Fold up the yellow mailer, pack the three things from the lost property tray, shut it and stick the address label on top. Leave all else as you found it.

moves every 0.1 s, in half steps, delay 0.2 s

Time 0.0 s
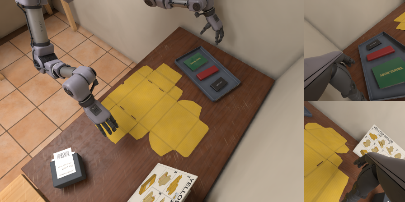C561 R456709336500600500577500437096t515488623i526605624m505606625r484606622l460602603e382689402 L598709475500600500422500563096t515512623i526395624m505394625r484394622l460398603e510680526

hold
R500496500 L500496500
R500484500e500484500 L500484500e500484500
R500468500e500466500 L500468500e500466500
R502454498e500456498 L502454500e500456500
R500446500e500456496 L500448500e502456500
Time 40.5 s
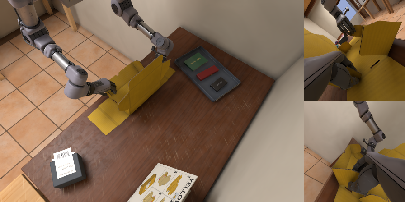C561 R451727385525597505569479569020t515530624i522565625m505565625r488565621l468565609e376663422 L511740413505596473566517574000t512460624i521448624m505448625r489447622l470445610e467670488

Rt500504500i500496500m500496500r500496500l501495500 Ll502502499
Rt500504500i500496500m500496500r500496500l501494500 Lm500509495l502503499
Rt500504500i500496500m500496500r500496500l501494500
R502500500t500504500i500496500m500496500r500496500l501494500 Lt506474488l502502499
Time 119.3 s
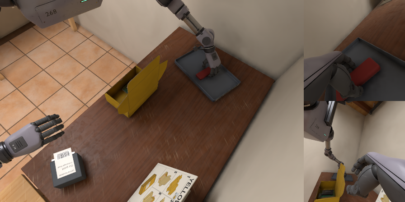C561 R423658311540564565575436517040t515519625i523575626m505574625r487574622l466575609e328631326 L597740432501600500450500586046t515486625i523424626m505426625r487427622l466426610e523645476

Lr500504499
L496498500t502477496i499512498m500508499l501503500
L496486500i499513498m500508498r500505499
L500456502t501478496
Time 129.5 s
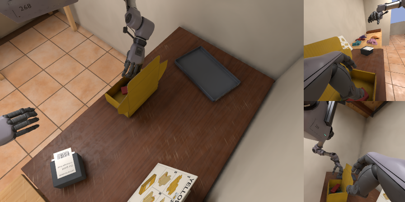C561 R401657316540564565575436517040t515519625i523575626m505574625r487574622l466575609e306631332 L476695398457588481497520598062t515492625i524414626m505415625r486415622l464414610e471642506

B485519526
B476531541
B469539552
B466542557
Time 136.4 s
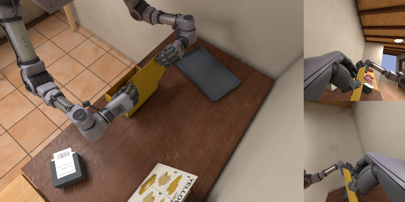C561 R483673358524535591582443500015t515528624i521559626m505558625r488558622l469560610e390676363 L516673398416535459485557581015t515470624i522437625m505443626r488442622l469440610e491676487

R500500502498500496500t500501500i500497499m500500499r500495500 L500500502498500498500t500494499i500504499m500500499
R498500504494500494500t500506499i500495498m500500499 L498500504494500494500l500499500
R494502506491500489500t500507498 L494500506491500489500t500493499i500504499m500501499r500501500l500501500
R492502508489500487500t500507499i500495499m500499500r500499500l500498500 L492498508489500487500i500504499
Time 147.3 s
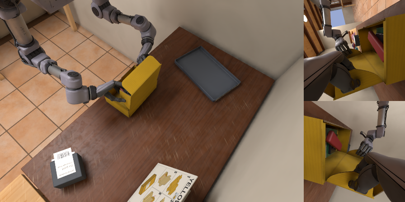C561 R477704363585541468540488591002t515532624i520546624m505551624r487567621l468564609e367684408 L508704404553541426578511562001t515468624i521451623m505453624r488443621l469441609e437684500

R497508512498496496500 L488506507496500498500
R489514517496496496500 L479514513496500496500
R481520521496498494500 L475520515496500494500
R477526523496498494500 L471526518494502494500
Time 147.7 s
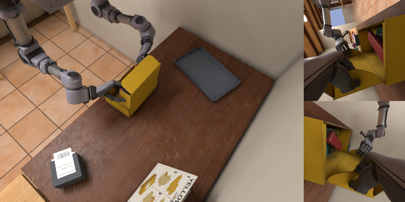C561 R477704364586539468539489591002t515532624i520547624m505551624r487567621l468564609e366684409 L507705405554539426577511562001t515468624i521451623m505453624r488443621l469441609e435683501

R475532523496498494500 L471532520494502496500i500505498m500502499
R477534521496496494500t506514496 L475536519496502496500
R481538517496496496500 L477538515496502494500t505488497
R485538513498498496500 L483538513496502496500
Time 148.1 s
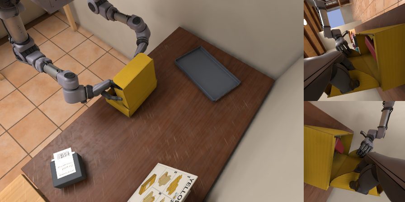C561 R471709368588534466539490592002t511532624i520547624m505551624r487567621l468564609e359682412 L502709409556534424578510562001t512468624i521451623m505454624r488443621l469441609e431681507

R489534511498498496500 L487536511498502496500
R492528508498498498500 L492530508
R496522506498498498500 L494522504498502498500
L496514502t505490497i499506497m500501499
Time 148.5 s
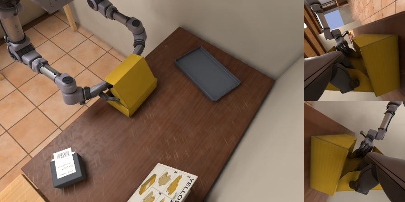C561 R468715370589529466538491592002t512532624i520547624m505551624r487567621l468564609e354681412 L499715412557529423578508562000t513467624i521451624m505453624r488443621l469441609e429680512

hold
R502504502t507514496i499494497 L500506500502500502500
hold
hold
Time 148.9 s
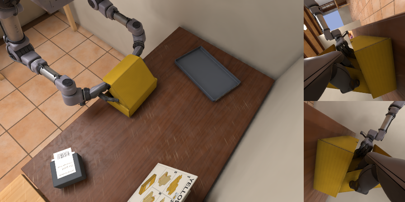C561 R467718371590527466538492592002t513532624i520547624m505551624r487567621l468564609e354681412 L498718413558527423578508562000t514467624i521452623m505453624r488443621l469441609e430680513

hold
R498504498 L502504504t503492498i500505498
R496504492 L506504508t501497499i500502499m500501500
R496504494t508515496i500496498l499500500 L504504506t500501500i500499500m500499500
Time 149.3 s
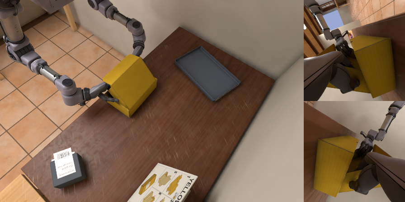C561 R467718371590527466538492592002t513532624i520546624m505551624r487567621l468565609e354681411 L498718413558528423578508562000t514467624i521452623m505453624r488443621l469441609e430680513

L496504504500502500500r500499500l500499500
L487504511498508502500t500501500i500498500m500500499r500498500l500498500
L479502523496514504500t500501500m500499499
Rt505513496i499494498l499500500 L472502532496518504500t500503500i500497500m500497499r500496500l499496500
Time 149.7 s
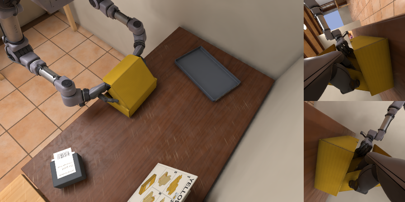C561 R466718370590527466537492592001t515533624i520547624m505551624r487567621l468566609e353680410 L499718415557528423579508561002t514468624i521451623m505451625r488443621l469441609e431680515

L468502536498518506500t501507500i501489501m500491500r499493500l499494500
L468502534499520510500t501510501i502482501m500483500r499489501l498491500
L472502532499520512500t501509501i502482501m500481500r499490501l498492500
L480500533501518512500t500505501i501490501m500488501r500494501l499495500
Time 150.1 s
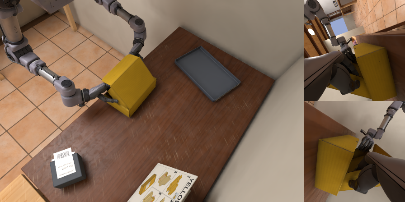C561 R466718370590527466537492592001t515534624i520547625m505551624r487567621l468566609e353680410 L492719420547528416585512552009t514471624i521446624m505447624r488439621l468436609e435677524

Ri499492497m500498500l499499500 L484496533503516514500t500501500i500498501m500496501r500499500l500499500
L494490536503516516500t500498500
L506486536503514516500t500497500i500501500
L510488533503512514500t500497500m500501500
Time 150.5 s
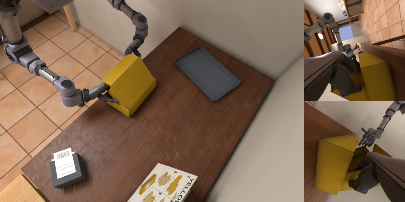C561 R466718370590527466537492592000t515534624i520547625m505551624r487567621l468566609e353680409 L487718427532533411589520540034t515479625i523430625m505429625r487429622l467429609e441674532

L507488524503508514500
L507476516505506516500
L510460509509506519500
L512446505513508525500
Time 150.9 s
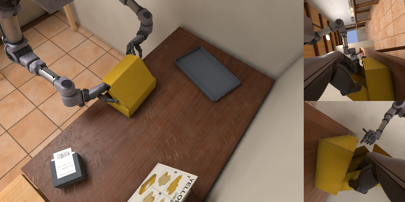C561 R466718370590527466537492592000t515534624i520547624m505550624r487567621l468566609e353680409 L488716434520538410590530533030t515476625i522431625m505431625r487430621l467429609e451670539

L514440505512508529500
L514440501512506531500
L514442495514506531500
L515446485516506529500
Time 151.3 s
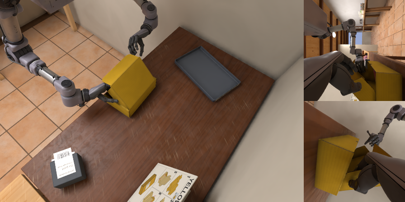C561 R466718370590527466537492592000t515534624i520547624m505550624r487567621l468566609e353680409 L490705436507548413585543531030t515476625i522431625m505431625r487430621l467429609e462665545

Rt503513497l500499500 L513452475516504529500
L512458461516502529500
L513460453518500529500
L513464443520500529500
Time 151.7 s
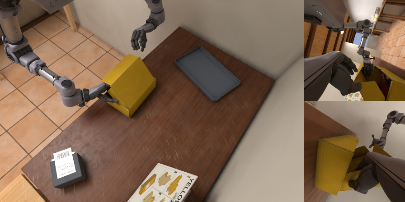C561 R466718370590527466537492592000t515533624i520547624m505550624r487567621l468566609e353680410 L492693433492559420574558534030t515476625i522431625m505431625r487430621l467429609e472664544

L510474436519500527500
L500482424520500529500
L491492419521500527500
L483506413519498525500
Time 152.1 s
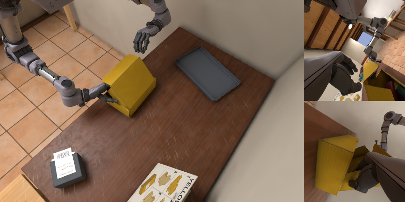C561 R466718370590527466538492592000t515534624i520547624m505550624r487567621l468565609e352680410 L494686421477567429561567543030t515476625i522431625m505431625r487430621l467430609e472675526

L477514411519498525500
L476514425515500519500
L477514441511500515500
L479518477
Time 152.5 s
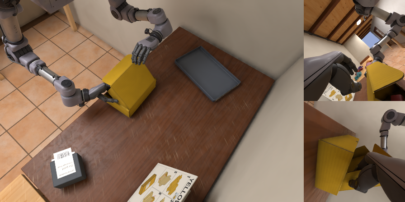C561 R466718370590527466538492592000t515534624i520547625m505550624r487567621l468565609e353680410 L490687402463570439546571554030t515476625i522431625m505431625r487430621l467430609e462685495

L482520503
L485520513
L487518509500500500500
L494512506
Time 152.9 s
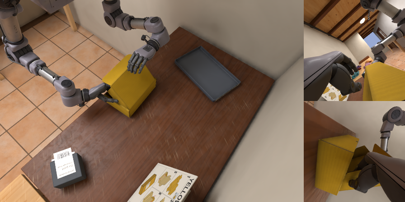C561 R466718370590527466538492592000t515534624i520547625m505550624r487567621l468565609e353680410 L485691396458570443541571557030t515476625i522431625m505431625r487430621l467430609e455686484

hold
hold
Lt501502500
Rt503510497i499494498
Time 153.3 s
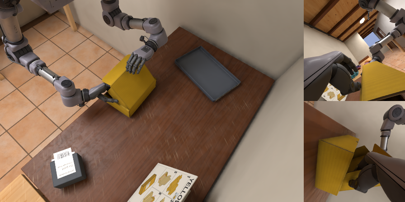C561 R466718370590527466537492592000t515534624i520547625m505550624r487567621l468565609e352680410 L484693397458571443541571557028t514474624i522431625m505431625r487430621l467430609e454686485

Rt501503499i500498499 Lt502503500
R500504502t500499500i500501500m500501500
Rr500501500l500501500 Lt502503501
R500502502t500499500i500501500m500502500r500502500
Ri500501501l500502500
Rt501497500i500503501m500504500r500504500l499504500 Lt501503501
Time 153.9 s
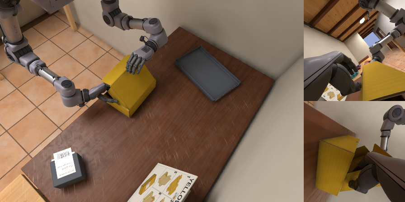C561 R466718370590528466537492592003t514532625i521549625m505551624r487567621l468566609e352680409 L484693397458570443541571557029t515475624i522431625m505431625r487430621l467430609e454686485

Rt501494500i501508501m500509501r499507500l499507500
Rt501490500i501512500m500512501r499510501l498510500 Lt501504501
Rt500490500i502517501m500514501r499512501l498509500
Rt500494500i501514500r499508500l499507500
Rt500498500r500503500l499504500 Lt501504500
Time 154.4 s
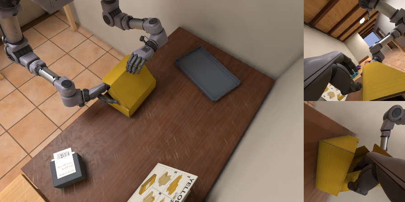C561 R466718370590528466537492592016t515526625i521555626m505559625r487575621l467573609e353680410 L484693397458570443541571557028t515475625i522431625m505431625r487430621l467430609e454686485

Rt500501500m500502500r500499500
Rt500503500r500498500
Rt500503500r500498500 Lt501505500
Rt500503500r500497500
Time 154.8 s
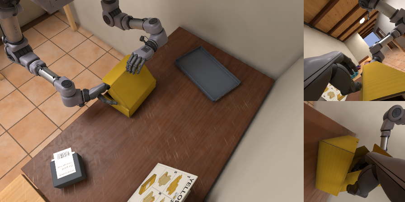C561 R466718370590528466537492592032t515522625i522569626m505569625r486581622l465579609e353680410 L484693397458570443541571557029t515475624i522431625m505431625r487430621l467430609e454686485

R498500502r500497500
R490500507502492502500r500497500
R479500513504486502500r500497500 Lt501504501
R469500516504482502500r500497500l500499500
R463502520506478502500r500497500
